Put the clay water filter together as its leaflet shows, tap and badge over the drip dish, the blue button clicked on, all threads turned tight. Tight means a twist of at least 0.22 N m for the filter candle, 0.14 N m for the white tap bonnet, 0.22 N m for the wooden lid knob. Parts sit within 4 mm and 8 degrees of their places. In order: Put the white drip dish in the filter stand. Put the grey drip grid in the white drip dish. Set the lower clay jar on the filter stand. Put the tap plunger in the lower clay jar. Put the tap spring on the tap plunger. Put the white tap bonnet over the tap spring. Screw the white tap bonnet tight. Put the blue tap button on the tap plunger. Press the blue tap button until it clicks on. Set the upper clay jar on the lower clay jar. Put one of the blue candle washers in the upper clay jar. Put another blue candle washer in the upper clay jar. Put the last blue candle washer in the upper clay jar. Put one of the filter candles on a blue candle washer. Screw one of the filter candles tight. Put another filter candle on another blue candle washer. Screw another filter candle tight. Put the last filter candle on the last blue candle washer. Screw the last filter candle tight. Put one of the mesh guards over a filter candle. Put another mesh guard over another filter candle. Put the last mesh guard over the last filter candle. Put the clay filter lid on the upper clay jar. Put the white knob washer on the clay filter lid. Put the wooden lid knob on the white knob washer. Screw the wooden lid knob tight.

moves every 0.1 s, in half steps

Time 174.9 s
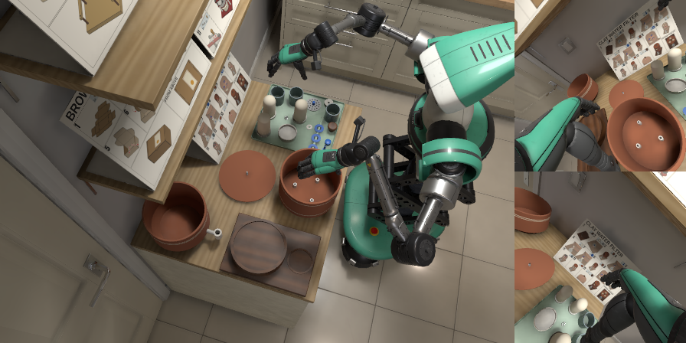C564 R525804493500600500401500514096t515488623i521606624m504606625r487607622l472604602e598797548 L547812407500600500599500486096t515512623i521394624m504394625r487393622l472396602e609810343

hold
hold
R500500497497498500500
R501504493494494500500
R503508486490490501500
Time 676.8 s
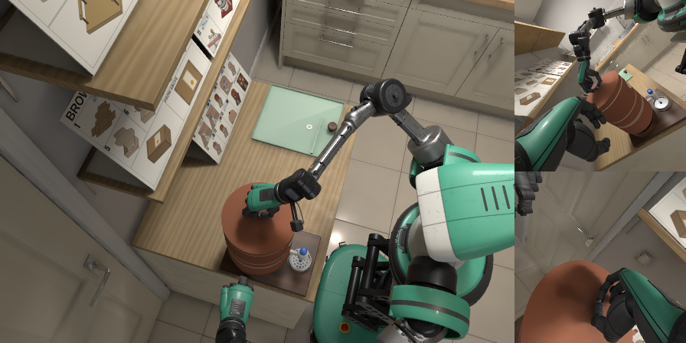C564 R499796364493600500400493503001t519534607i520554610m507545563r490543556l478542551e583746428 L487788306489595529475525407024t515473624i523433625m506434625r490460566l478460559e544798247

Rt500498499i499502499
R501498501t500497499i499503499
R501470501t499492501i498512498m500499505r500498503l500499501
R503438506t499499500i499505499m500499506r500498506l501498505
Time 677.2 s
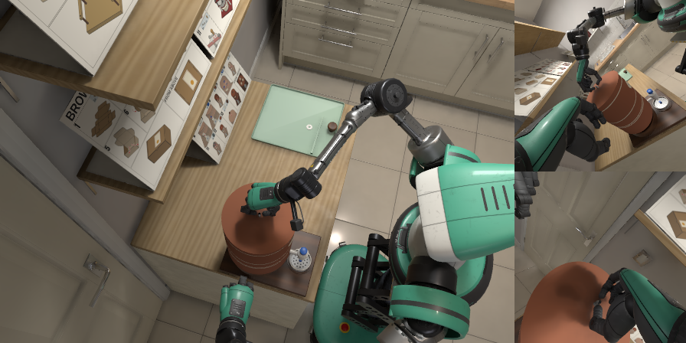C564 R499792364493600500400493504010t518528607i518562608m507544565r490541557l478541551e583745428 L487788306489595529475525407024t515473624i523433625m506434625r490460566l478460559e544798247

R510416524500496500500t499495500i499507500m499500506r500500505l500499504
R520422545500492500500t499492500i499508500m499500506r500500503l500499503e534486531
R530462572499484499500t499493501m500499505r500500502l500500502e544502561
R537510588500476497500t499498500m500499504r500500502
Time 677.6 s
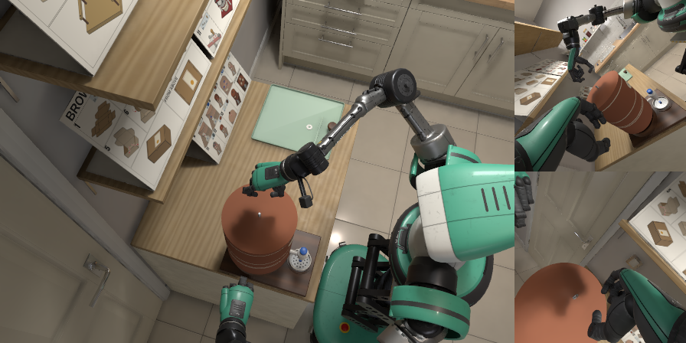C564 R502780372493600500400493499020t517522607i517569608m506544572r490541562l478540556e589743434 L487788305489595529475525407024t515473624i523433625m506434625r490460566l478460559e544798247

R538548592500476497500r500500502l501500502
R535564586501478499500t500501499m500500501r500500502
R533570581501480499500r500500502l500500502
R534572579500480497500r500500502l500500502e555552564
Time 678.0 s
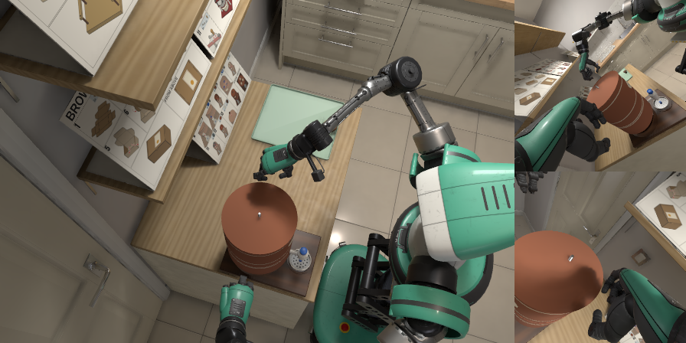C564 R510793392494600500402494481019t517523607i517571608m506543574r490541565l478540558e600754452 L487788306489595529475525407024t515473624i523433625m506434625r490460566l478460559e544798247

R534572579500480497500
R535570581500480497500r500499501
R535570581501480499500
R534572582501480499500
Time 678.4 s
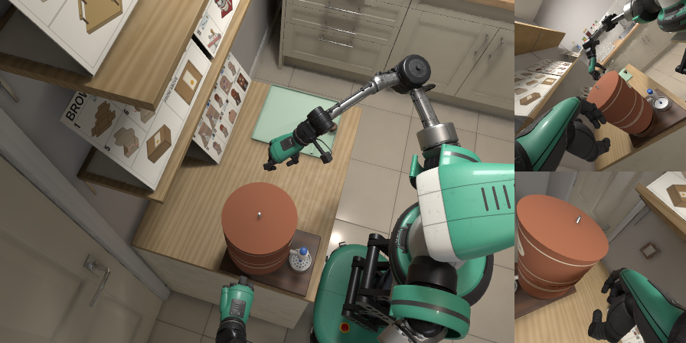C564 R517808409495600499406495467019t517523607i517571608m506543574r490540566l478540559e612765462 L487788306489595529475525407024t515473624i523433625m506434625r490460566l478460559e544798247

R534572579500482497500
R533570581500482497500
R534570579501480499500e557536517
R534570582501480499500
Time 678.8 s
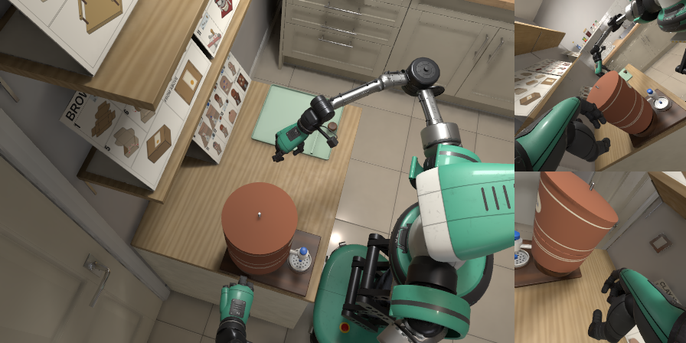C564 R524823425496600499411496455019t517523607i517571608m506543574r490540566l478540559e624775468 L487788306489595529475525407024t515473624i523433625m506434625r490460566l478460559e544798247

R534570582501480499500
R535572581501480499500
R535570581501480499500
R533570581501480499500
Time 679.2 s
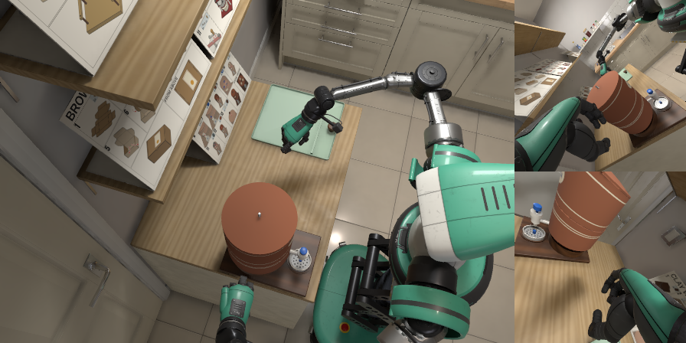C564 R531837442497600499418497443019t517523607i517571608m506543574r490540566l478540559e632782469 L487788306489595529475525407024t515473624i523433625m506434625r490460566l478460559e544798247

R533570581501480499500
R533570581501480499500
R535570581501480499500
R535570581501480499500
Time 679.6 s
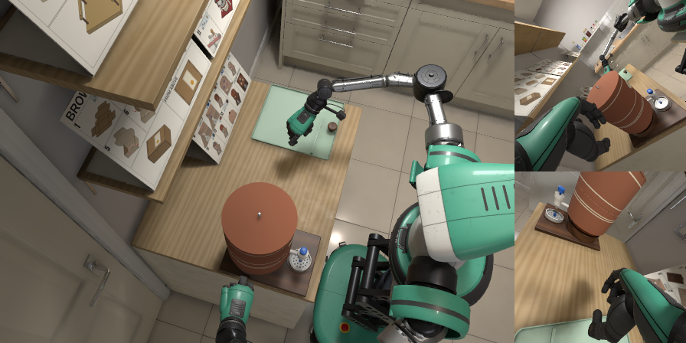C564 R537850456498600499425498433019t517523607i517571608m506543574r490540566l478540559e635786469 L487788306489595529475525407024t515473624i523433625m506434625r490460566l478460559e544798247

R533570581500480500500
R533570581501480499500
R534570582501480499500e470510499
R534568579501480499500
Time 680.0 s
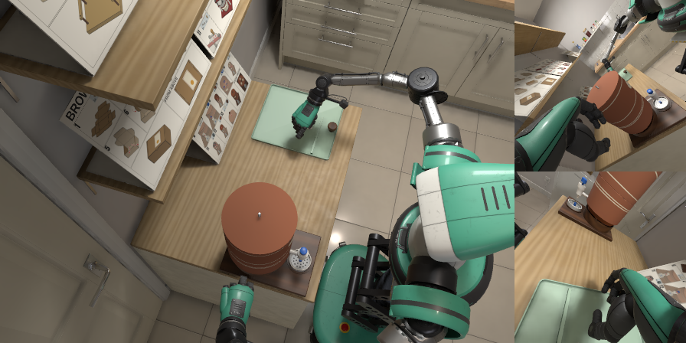C564 R544866475499600499437499423019t517523607i517571608m506543574r490540566l478540559e631789469 L487788306489595529475525407024t515473624i523433625m506434625r490460566l478460559e544798247

R528560574501482499500
R527556564501484499500
R520544551503488500500
R516532538503490500500
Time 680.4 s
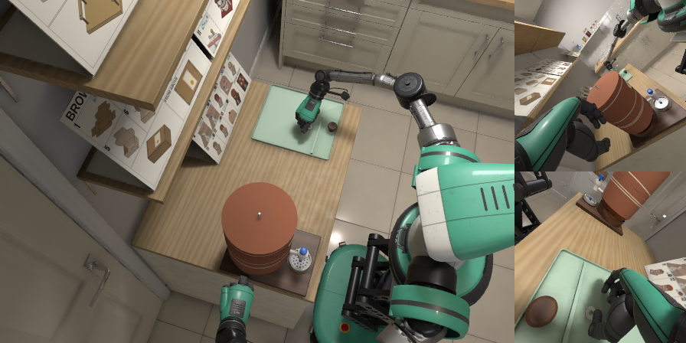C564 R549877487500600500445499417019t517523607i517571608m506543574r490540566l478540559e623794468 L487788306489595529475525407024t515473624i523433625m506434625r490460566l478460559e544798247

R510516521
hold
R500500500
hold
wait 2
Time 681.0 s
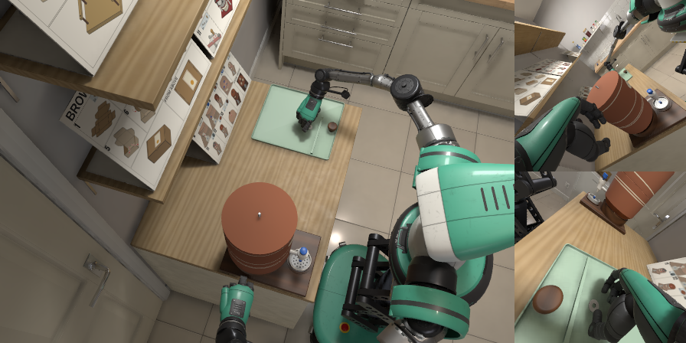C564 R550879489500600500446500416019t517523607i517571608m506543574r490540566l478540559e620796468 L487788306489595529475525407024t515473624i523433625m506434625r490460566l478460559e544798247

hold
R499500501
hold
hold
R500500500
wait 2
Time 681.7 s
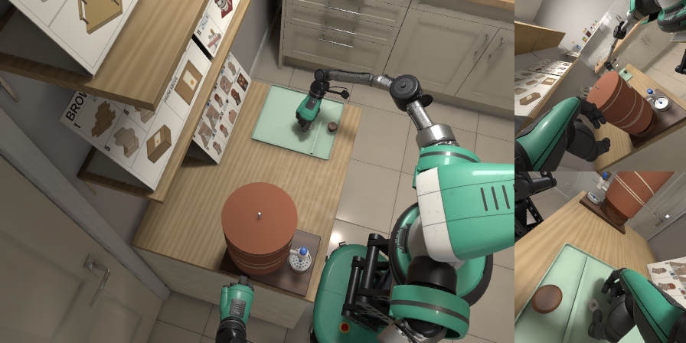C564 R549879489500600500446500416019t517523607i517571608m506543574r490540566l478540559e620796467 L487788306489595529475525407024t515473624i523433625m506434625r490460566l478460559e544798247

R500504500
R500508500
R501512501
R501512501
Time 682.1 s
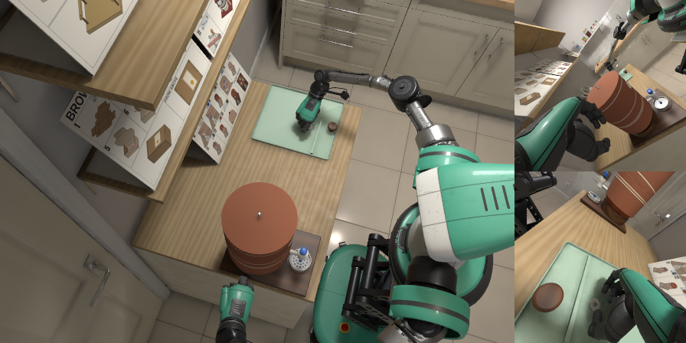C564 R550881489500600500446500416019t517523607i517571608m506543574r490540566l478540559e619797467 L487788306489595529475525407024t515473624i523433625m506434625r490460566l478460559e544798247

R500512500
R500510500
R500512500
R500512500
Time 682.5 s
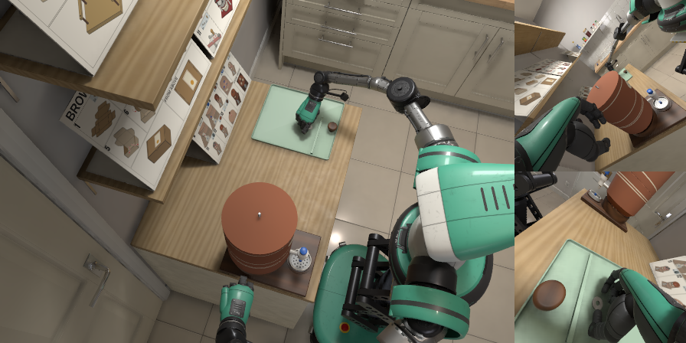C564 R550883489500600500446500416019t517523607i517571608m506543574r490540566l478540559e618798467 L487788306489595529475525407024t515473624i523433625m506434625r490460566l478460559e544798247

R500512500e499516496
R501510501e500516497
R501510501
R500510500
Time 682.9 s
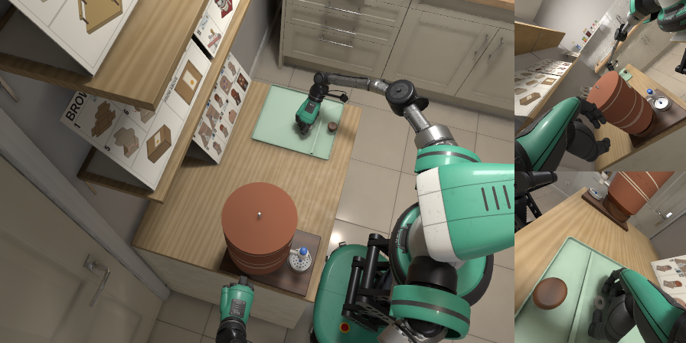C564 R549885489500600500446500416019t517523606i517570607m506543574r490540566l478540559e618801466 L487788306489595529475525407024t515473624i523433625m506434625r490460566l478460559e544798247

R500498500
hold
Ri500501501
hold
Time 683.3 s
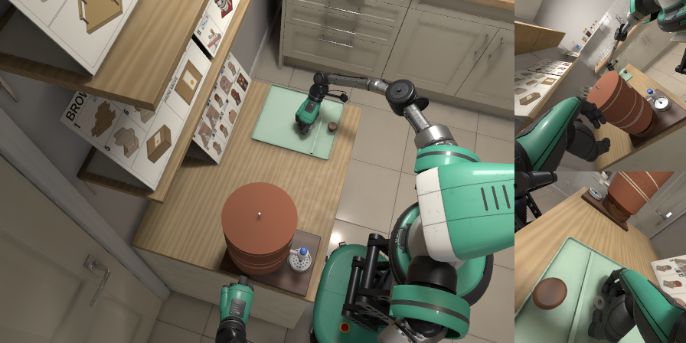C564 R549885490500600500446500416019t517523606i517571607m506543574r490540566l478540559e618800466 L487788306489595529475525407024t515473624i523433625m506434625r490460566l478460559e544798247

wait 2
Rt500504500i500496500
Rt500505500i500495500
Ri500495500
Ri501495500
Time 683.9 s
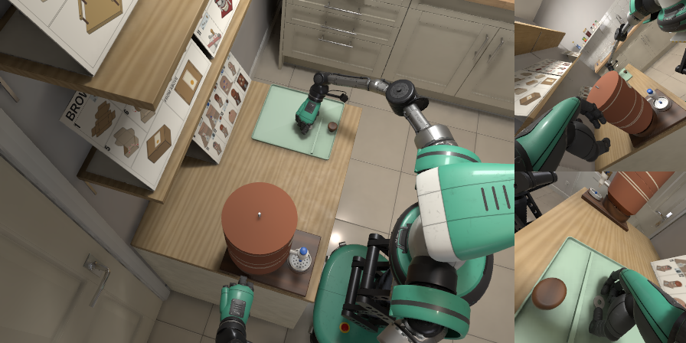C564 R549885490500600500446500416013t517527606i517566608m506543574r490540566l478540559e618800466 L487788306489595529475525407024t515473624i523433625m506434625r490460566l478460559e544798247

Ri501495500
Rt501502500i501495500
Rt500503500i500495500
Rt500502500i500498500
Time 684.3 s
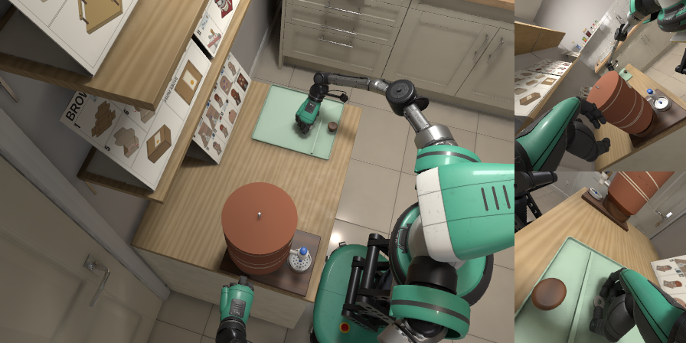C564 R549885490500600500446500416009t517528607i518562608m506543574r490540566l478540559e618800466 L487788306489595529475525407024t515473624i523433625m506434625r490460566l478460559e544798247

Rt500501499i500498499
R500502500t501504497i501496497m500500497r500500497l501500498
hold
Rt500505498i501494498m500500497r500500497l501500497
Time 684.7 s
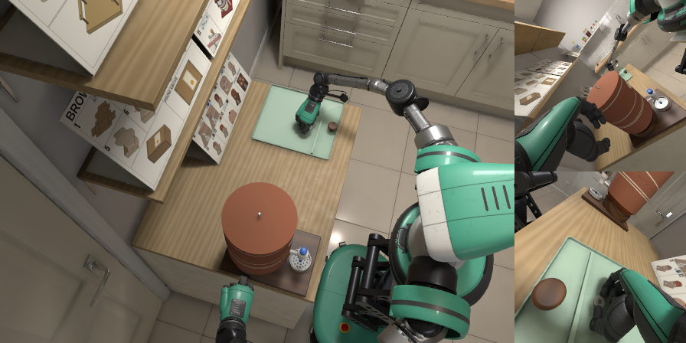C564 R549885490500600500446500416008t518529606i518562608m506543572r490540564l479540558e618800466 L487788306489595529475525407024t515473624i523433625m506434625r490460566l478460559e544798247

Rm500500497r500500497
R501502499m500500497r500500497l501500498
Rm500500497r500500497l500500498
hold
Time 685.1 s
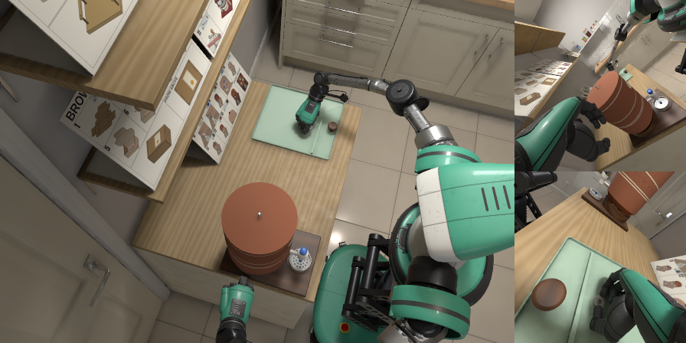C564 R549885489500600500446500416008t518530607i518562608m506544568r490540561l479540555e618800466 L487788305489595529475525407024t515473624i523433625m506434625r490460566l478460559e544798247

R500502500i501493497m500500497r500501497l500500498
hold
Rm500500497r500501498l500501498
hold
R500500500m500501498r500501498
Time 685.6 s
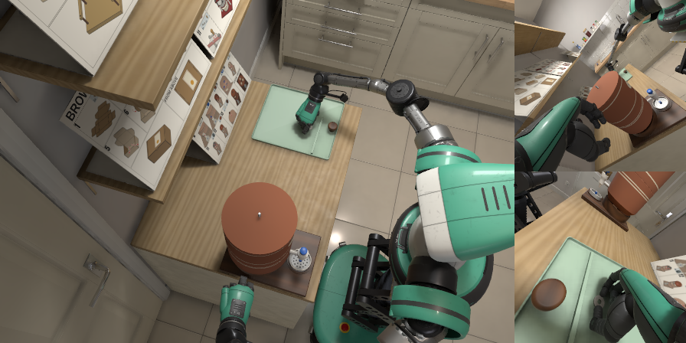C564 R549885489500600500446500416008t518530607i518562608m507544564r490541558l478541552e618800466 L487788305489595529475525407024t515473624i523433625m506434625r490460566l478460559e544798247

hold
Rm500501499r499501499l500501499
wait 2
R500498500r500501499
R500494500
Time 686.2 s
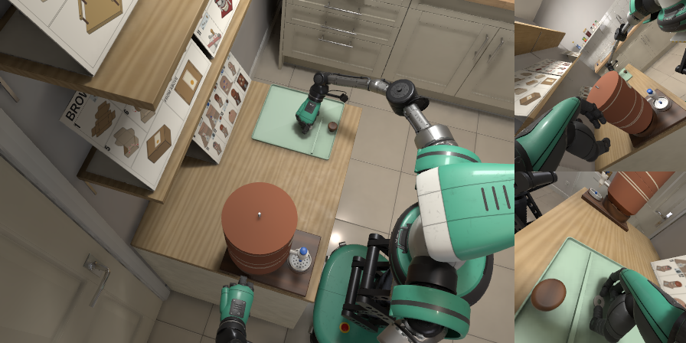C564 R549884489500600500446500416009t518530607i518562608m506545563r490542556l478542551e618800466 L487788306489595529475525407024t515473624i523433625m506434625r490460566l478460559e544798247

R500486500
R501474501
R501450501
R499426499
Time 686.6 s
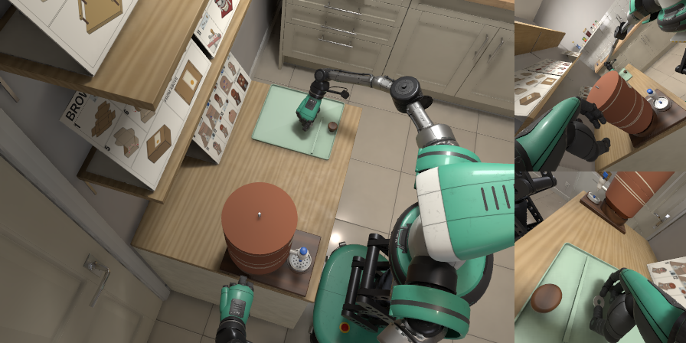C564 R549877490500600500446500416009t518530607i518562608m506545563r490543555l478542551e621798467 L487788306489595529475525407024t515473624i523433625m506434625r490460566l478460559e544798247

R499404496
R496392490
R492388480
R486390469e523464506
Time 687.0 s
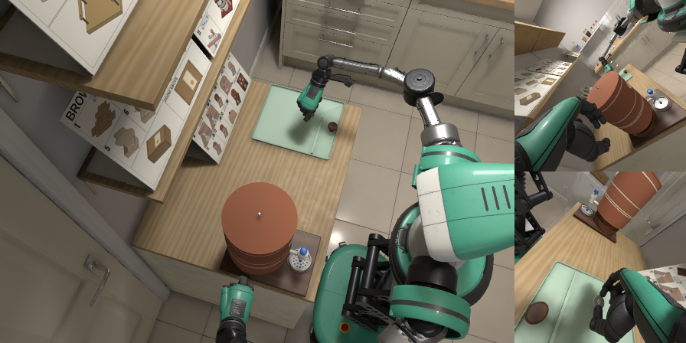C564 R548855487500600501446500416009t518530607i518562608m506545563r490543555l478542551e628791469 L487788306489595529475525407024t515473624i523433625m506434625r490460566l478460559e544798247

R479398453499504499500
R472408441497508500500
R467420428497512500500t498504497r500501500
R463428418499512499500
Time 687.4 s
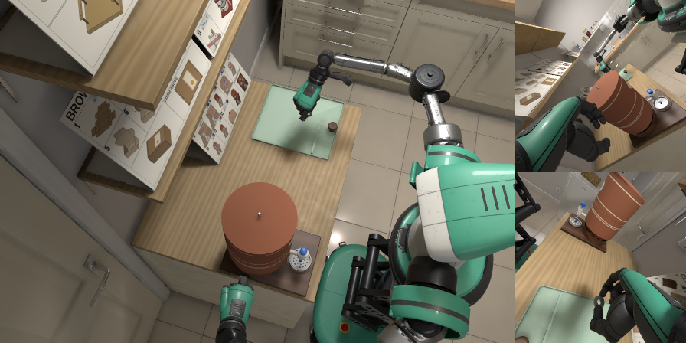C564 R543837474500600500441500419009t517530607i518562608m506545563r490543556l478542551e632786469 L487788306489595529475525407024t515473624i523433625m506434625r490460566l478460559e544798247

R459438411500512500500
R458446407500512500500
R458450404500512500500
R458450404499512501500e477480500
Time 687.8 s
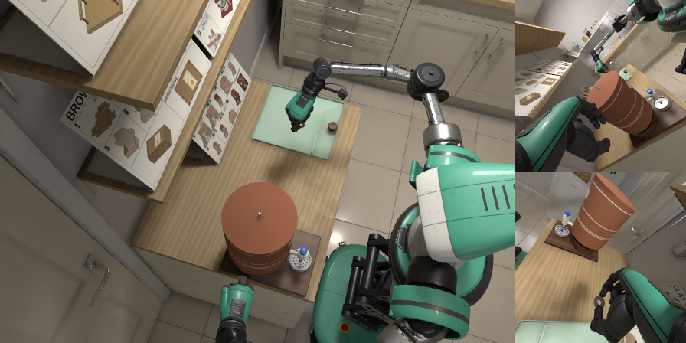C564 R534826455500600500435500424009t516530607i518562609m506545563r490543556l478542551e631784469 L487788306489595529475525407024t515473624i523433625m506434625r490460566l478460559e544798247

R458450404499512501500
R458450407500512500500
R456452405500512500500
R456450405499512501500
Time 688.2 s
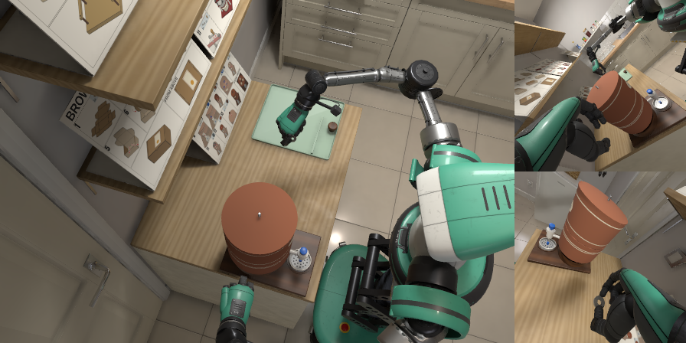C564 R525816435500600500429500430009t516530607i518562609m506545563r490543556l478542551e624779468 L487788306489595529475525407024t515473624i523433625m506434625r490460566l478460559e544798247

R458450404499512501500e452468486
R459450405500512500500
R459448405500510500500
R456448405500510500500
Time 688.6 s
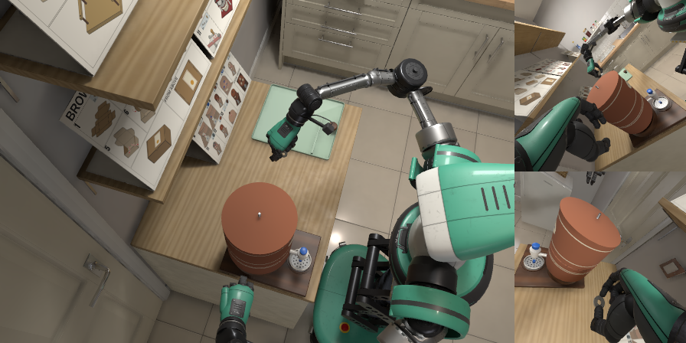C564 R518807418500600500424500435009t516530607i518562609m506545563r490543556l478542551e612773465 L487788306489595529475525407024t515473624i523433625m506434625r490460566l478460559e544798247

R456450405499512501500e438462466
R458452404499512501500e439454459
R458450407499512501500
R459448405500512500500
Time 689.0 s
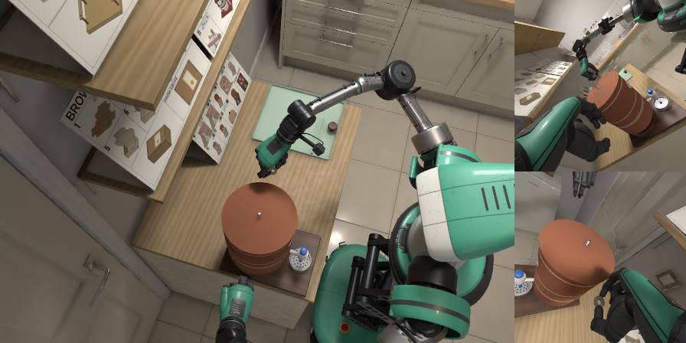C564 R508796396501600499418500442009t516530607i518562609m506545563r490543556l478542551e599764456 L487788306489595529475525407024t515473624i523433625m506434625r490460566l478460559e544798247

R459450405500512500500
R458450404501510501500e445458434
R456456405500510503500e445458425
R456462405500510503500e448466422
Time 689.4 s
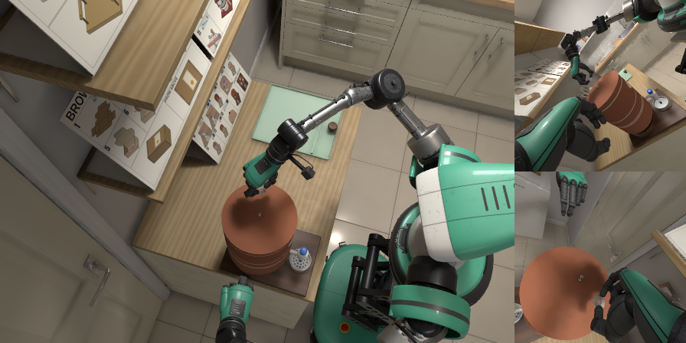C564 R499786377501600500414500449009t516530607i518562609m506545563r490543556l478542551e587756442 L487788306489595529475525407024t515473624i523433625m506434625r490460566l478460559e544798247

R463484415499510501500e456478431
R470506431500510500500
R483526460
R494530486
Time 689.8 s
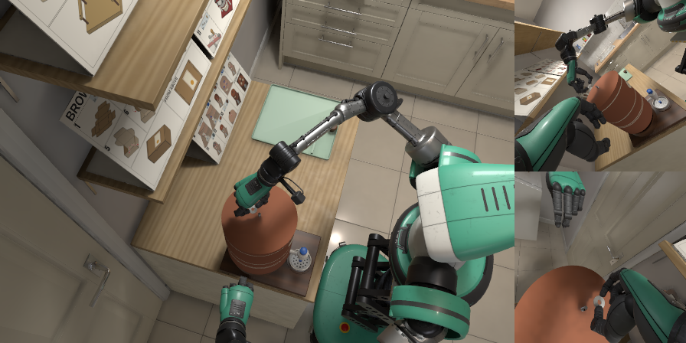C564 R494788364501600500412501453009t516530607i518562609m506545563r490543556l478542551e579753430 L487788305489595529475525407024t515473624i523433625m506434625r490460566l478460559e544798247

R500524503
R501512504499502501500
hold
hold
